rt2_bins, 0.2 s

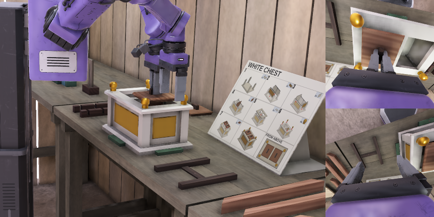R 378 -214 1052, 0 0 -100, -30 95 0, 94. L 355 1 1010, -1 0 -100, -37 93 0, 13. Base. Camera 143 -1756 1417, 13 96 -26, 99 -12 5

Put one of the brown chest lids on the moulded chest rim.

0 128 128 128 128 128 128 0 128 129 122 128 128 128 236 128 128 128
